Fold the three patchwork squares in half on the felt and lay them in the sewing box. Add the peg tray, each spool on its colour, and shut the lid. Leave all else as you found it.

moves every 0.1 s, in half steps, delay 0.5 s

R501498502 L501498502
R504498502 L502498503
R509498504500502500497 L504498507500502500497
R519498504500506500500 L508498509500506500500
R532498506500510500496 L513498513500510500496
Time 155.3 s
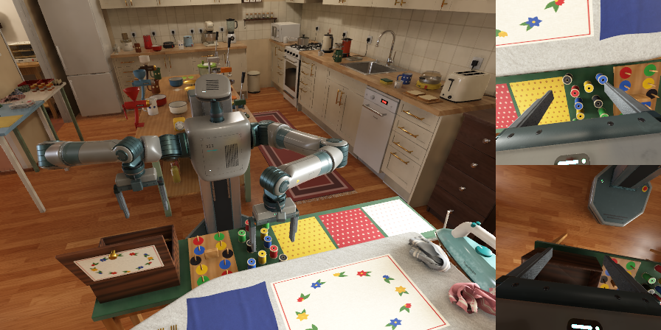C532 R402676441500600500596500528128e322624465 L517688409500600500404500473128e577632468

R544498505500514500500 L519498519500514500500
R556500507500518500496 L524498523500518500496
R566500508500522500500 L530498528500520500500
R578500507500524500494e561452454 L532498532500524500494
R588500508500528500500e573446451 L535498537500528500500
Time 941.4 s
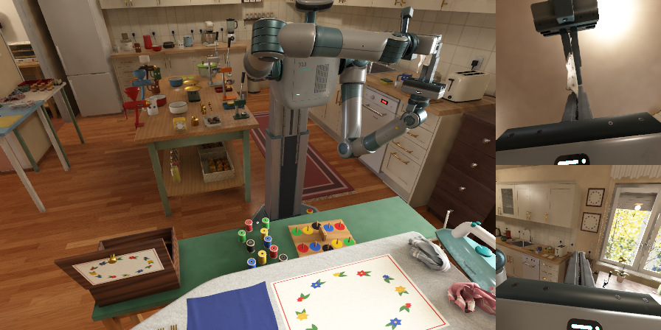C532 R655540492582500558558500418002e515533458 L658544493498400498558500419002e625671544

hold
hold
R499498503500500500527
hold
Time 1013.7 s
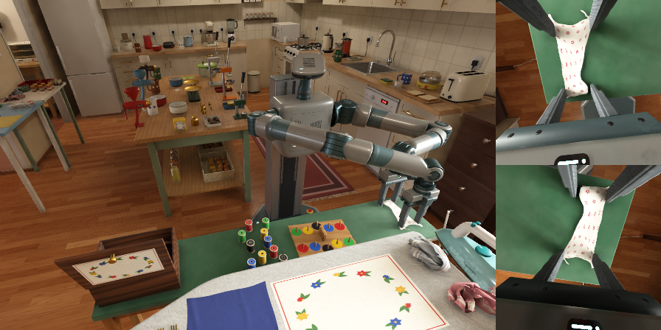C532 R663713454500600500596500527074e583630478 L655713487501600499404500473066e721651539

R496508493 L499508506
hold
hold
hold
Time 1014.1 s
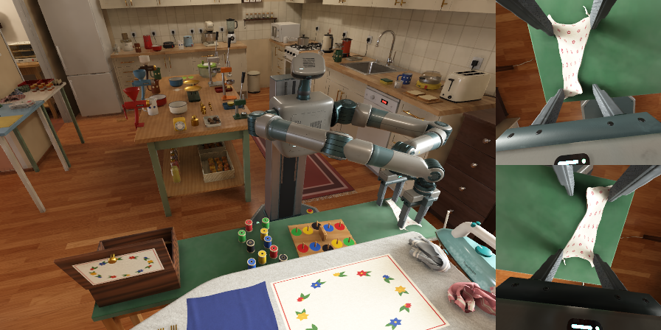C532 R663713453500600500596500527079e583630478 L655713487501600500404500473078e721651539

L500496504
L500484504501498502482
L506464501
L510450501499498503460
L514450500501500502475
L520458502500500500474
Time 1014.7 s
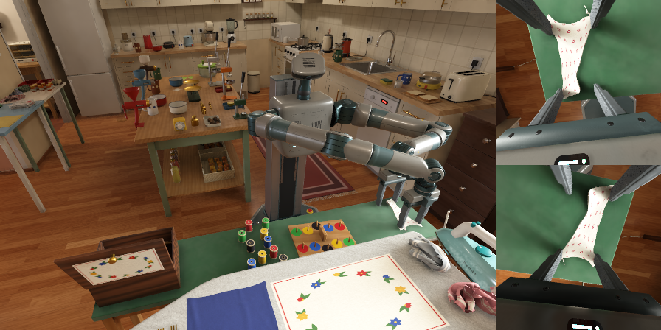C532 R663713453500600500596500527079e583631479 L655713487501600499404501473078e721651539

L519472500
L516486499
L509502499
L504512500
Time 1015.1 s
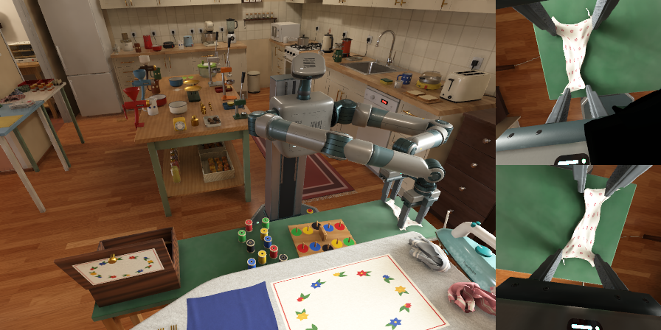C532 R663713453500600500596500527079e583630478 L656708488500600500404500472035e721649540

L500524500
L497530499
L497534499
L498534501
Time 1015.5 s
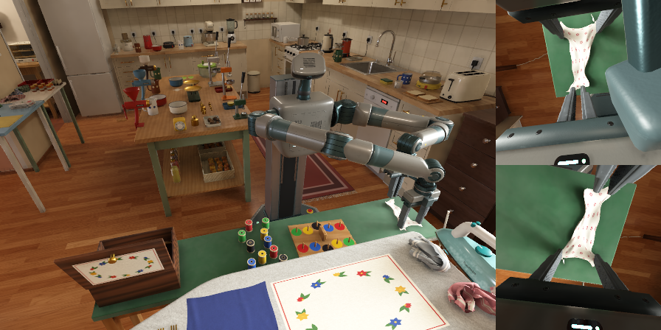C532 R663713453500600500596500527079e583630478 L659704488500600500404500473012e723647542

L498530501
L498526501
L498520501
L497516499
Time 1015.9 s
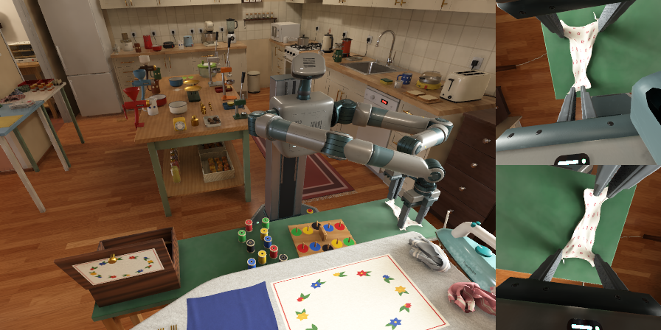C532 R663713453500600500596500527079e583630478 L660707488500600500404500472012e723648542

hold
hold
hold
L497510499500500500505
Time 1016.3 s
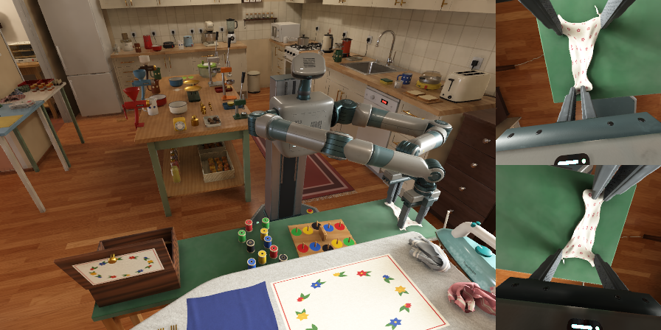C532 R663713453500600500596500527079e583630478 L660712488500600500404500472012e723651543

L497510499500500500511
L496510500
L493510500502500499507
L491510501
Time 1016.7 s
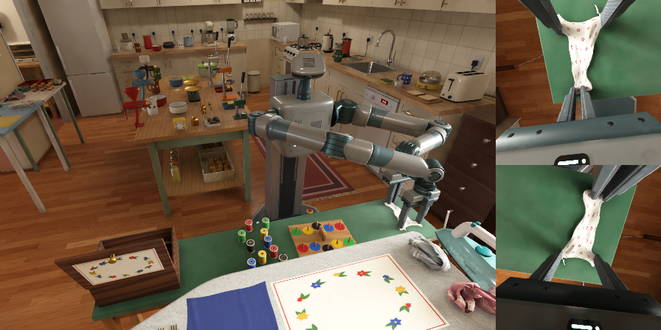C532 R663713453500600500596500527079e583631478 L660713488500600500404500472012e723651543

L491510501500500500507
L489510502
L489510502500500500507
L489510502
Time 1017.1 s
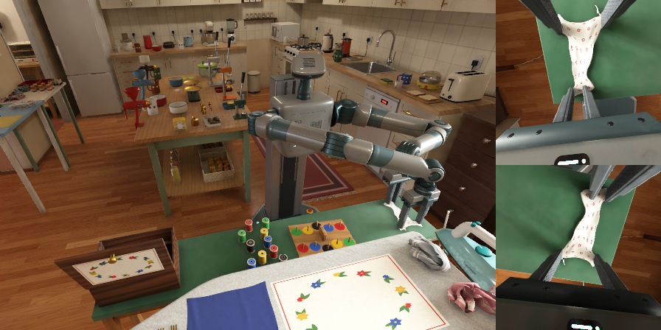C532 R663713453500600500596500527079e583631478 L660713488500600500404500472027e723651543

L489510502502500499506
L489510502
L489510502
hold
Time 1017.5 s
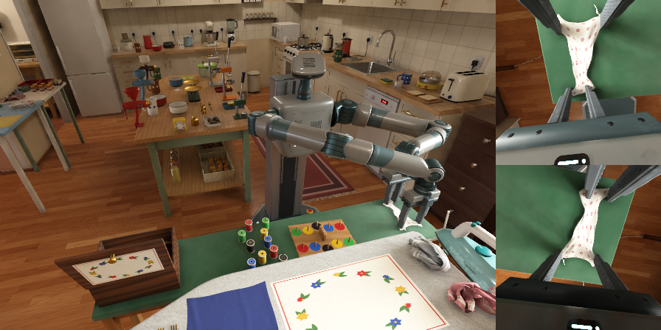C532 R663713453500600500596500527079e583631478 L659713488500600499404500472039e723652543

hold
hold
R496500498 L494500502
R494488499 L495488503
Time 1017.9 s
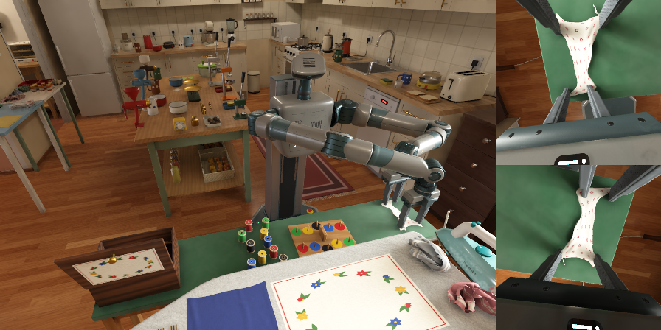C532 R663713453500600500596500527079e583631478 L658713488500600499404500472044e722652542

R494472499 L494472502
R493454500499500498490 L493454500500502500493
R487440501499500498480 L486442500
R477438501500500500473 L479440497500500500485e491468478
R466450495 L467450490e482472464
